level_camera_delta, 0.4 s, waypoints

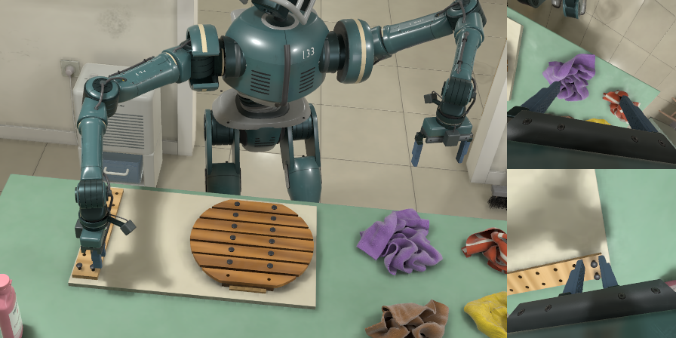R -284 1365 1217, 1 100 0, -7 0 -100, 27. L 543 1200 1450, 0 100 0, 98 0 18, 110. Base. Camera 2218, 4 66 75, 100 -6 0

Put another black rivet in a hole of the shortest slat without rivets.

R483500499500500500500 L500500500 B500500500
